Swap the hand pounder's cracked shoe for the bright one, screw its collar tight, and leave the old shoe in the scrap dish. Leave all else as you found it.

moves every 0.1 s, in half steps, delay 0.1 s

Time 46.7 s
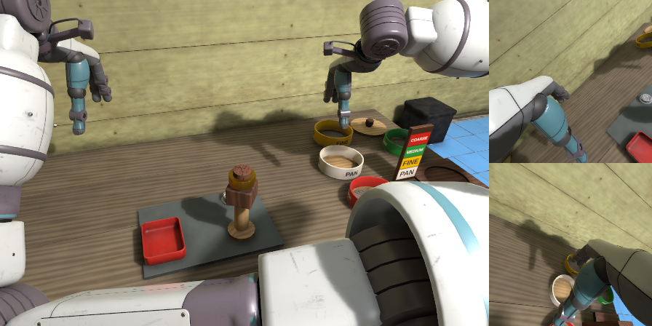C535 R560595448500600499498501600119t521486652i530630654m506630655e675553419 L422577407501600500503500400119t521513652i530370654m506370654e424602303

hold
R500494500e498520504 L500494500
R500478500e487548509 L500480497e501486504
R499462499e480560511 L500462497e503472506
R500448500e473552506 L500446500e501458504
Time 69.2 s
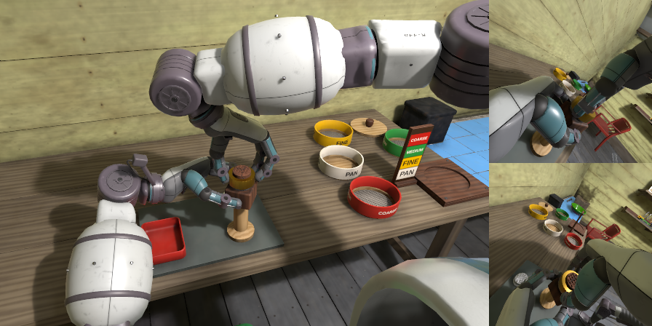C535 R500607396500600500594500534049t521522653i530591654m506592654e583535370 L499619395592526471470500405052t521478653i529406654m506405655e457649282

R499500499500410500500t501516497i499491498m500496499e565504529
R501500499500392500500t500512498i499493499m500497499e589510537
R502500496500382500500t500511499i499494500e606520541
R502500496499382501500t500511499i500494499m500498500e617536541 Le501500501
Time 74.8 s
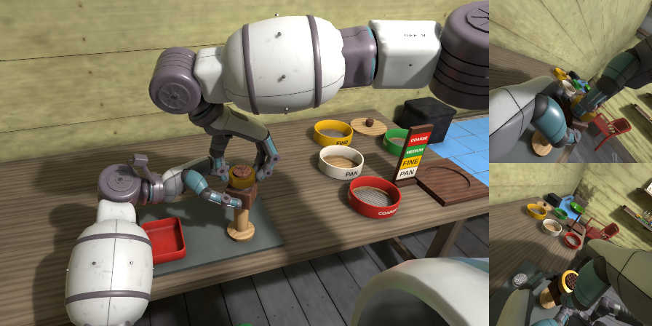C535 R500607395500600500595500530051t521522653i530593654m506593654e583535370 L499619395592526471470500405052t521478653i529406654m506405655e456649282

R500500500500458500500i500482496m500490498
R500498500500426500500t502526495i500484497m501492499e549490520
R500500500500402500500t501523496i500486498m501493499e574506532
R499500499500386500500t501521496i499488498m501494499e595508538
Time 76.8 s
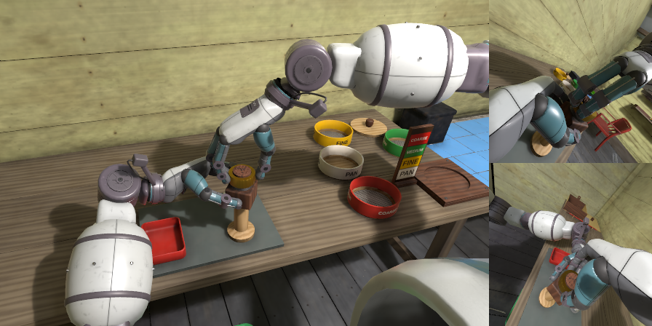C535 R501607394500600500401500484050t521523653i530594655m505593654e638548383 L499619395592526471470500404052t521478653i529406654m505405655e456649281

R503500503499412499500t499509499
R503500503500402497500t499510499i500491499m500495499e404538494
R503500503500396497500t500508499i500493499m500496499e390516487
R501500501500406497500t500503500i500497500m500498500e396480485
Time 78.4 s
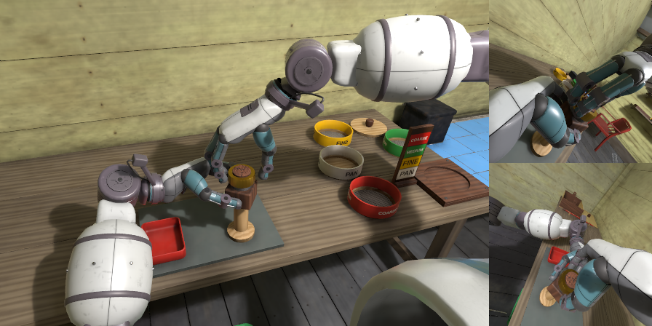C535 R501607394501600500400501502064t521516654i530600655m506601654e637540383 L499619395592526471470500404052t521478653i530406655m506406654e456649282

R497498497501566501500e496448490
R496498498500566503500e494498500
R496502498500568503500e493546510
R497502500501578501500e475580515 Le501500501
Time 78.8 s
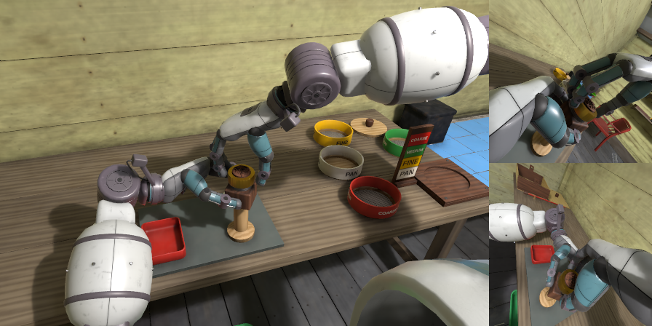C535 R500606394500600500411500546063t521516654i530600655m506600654e637530381 L499619395592526471470500404052t521478653i530406655m506406654e456649282

R496498501501592501500e450576511
R496498501503606500500
R496498501503614500500
R494500500501616499500e384494487
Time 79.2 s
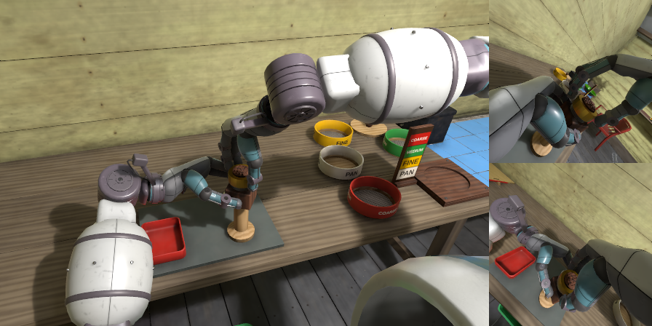C535 R500606395499600499458501591063t521516654i530600655m506600654e629543383 L499619395592526471470500405052t521478653i530407655m506406654e457649282

R496500501501618499500e375494480
R497498503503618497500e374486473
R499498501503618497500e378496469
R501502501500618497500e389498466
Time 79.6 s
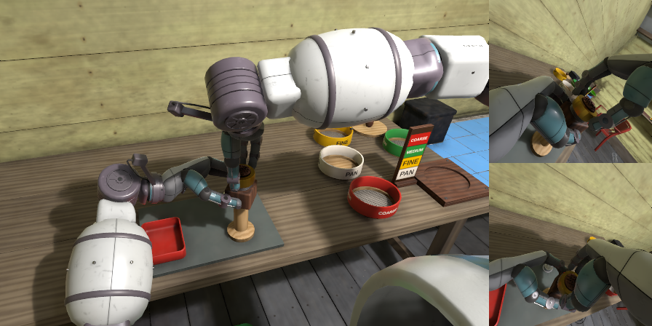C535 R500606395498600500537501593063t521516654i530600655m506600654e607542380 L499619395592526471470500405052t521478653i530407655m506406654e457649282

R501498501500618497500i500499500e395470461
R501500501500602497500t500504500i500496500m500496500e412454458 Le499502499
R500496500500578497500t500505500i500495500m500495500e433454464
R500496500500548497500i500495500m500495500e464472476
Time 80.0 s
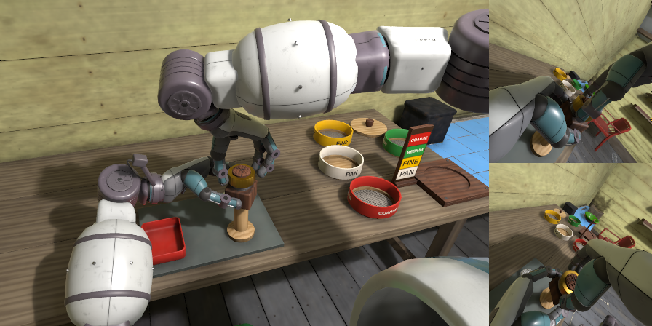C535 R500607396499600500590501543060t521518654i530598655m506598654e588538373 L499619395592526471470500405052t521478653i530407655m506406654e457649282

Rt501500500i500495500m500495500
Rt501504499i500497499m500499500
R501502499500500500500t501515498i500492498m500497499
R500500500t502527495i499485497m500494498
R500500500t502531493i499482496m500492498 Lt503467492
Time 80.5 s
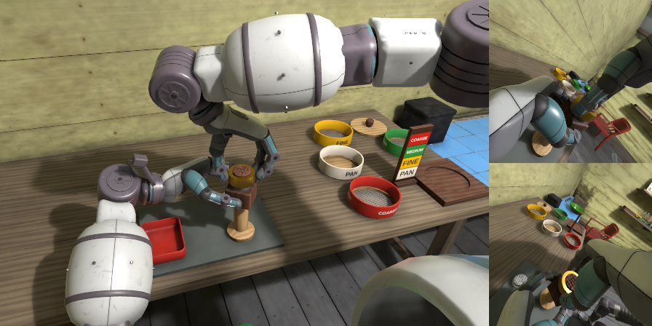C535 R500606396500600500595500530052t521520653i530592654m506593654e583534370 L499619395592526471470500405052t521478653i530406655m506406654e457649281

R500500500500494500500
R501500499500474500500t503532493i500479496m501489498
R501500499500446500500e533494515
R500498497500416500500
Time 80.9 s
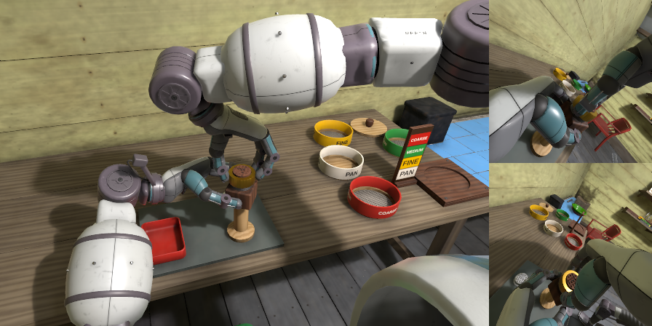C535 R500606396500600500593500536049t521523653i530592654m506593654e584534370 L499619395592526471470500404052t522478653i530406655m506406654e457649281

R500500497500396500500e581506534
R500500497500386500500e598524540
R500500497500384500500e613536542
R502500496500384500500e620548538
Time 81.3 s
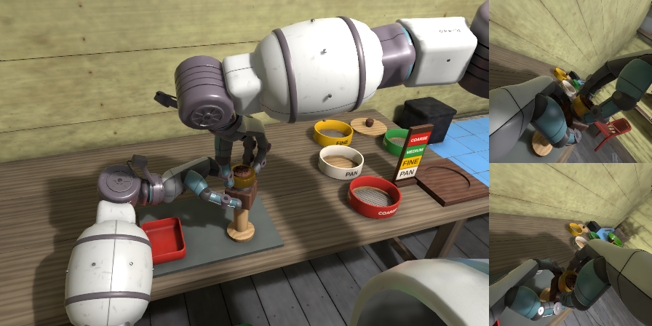C535 R499606395500600500553500585049t522522653i531591655m506592654e597534376 L499619395592526472471500404052t522478653i530406655m506406654e457649281

R503500497500384500500
R503500497499382501500
R504500496499384501500
R506500497499392501500t501532492m500490497e606530511
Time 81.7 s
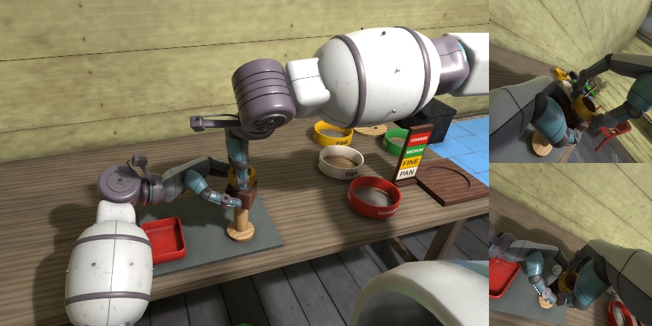C535 R499606394501600500476500597049t522522653i531591655m506592654e620541382 L499619395592526472471500404052t522478653i530406655m506406654e456650282

R506500497499400501500e586522505
R504500499499408501500
R504500502497416503500
R506502500497422503500
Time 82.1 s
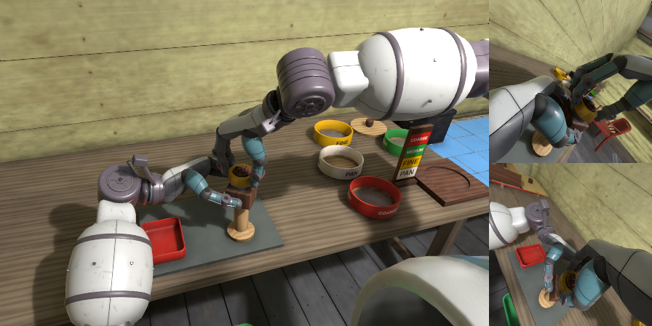C535 R500606394501600501419500559049t522523653i531591655m506592654e636545383 L499619395592526472471500404052t522478653i530406655m506406654e457649281

R504498502499424501500
R504500502499424499500
R503500503499424499500e480536502
R503500503499422499500t500531492e466532502
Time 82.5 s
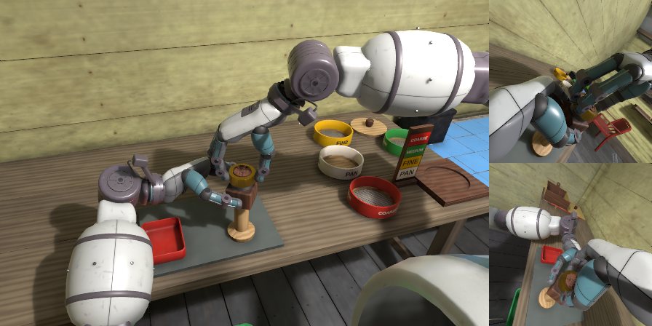C535 R500606394500600501400500509049t522523653i531591655m506592654e639554384 L499619395592526472471500404052t522478653i530406655m506406654e457649281

R503500503499418499500
R503500503499414499500e435538498
R503500503499406499500
R503500503500400497500e396512490
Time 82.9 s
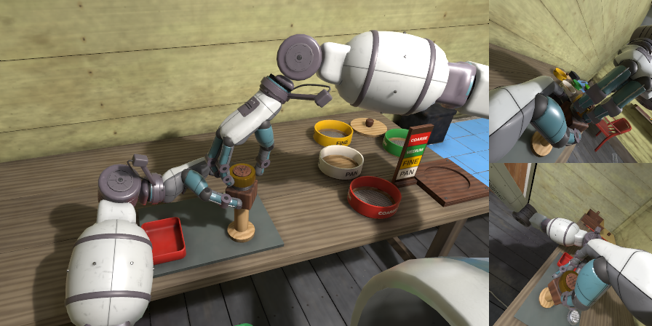C535 R501606394500600500410500455049t521523653i531591655m506593654e631562384 L499619395592526471470500404052t522478653i530406655m506406654e457649282

R500500503500402497500e390478487
R500498503500412497500e397440486
R500494503500430497500e417442484
R500490503501448499500
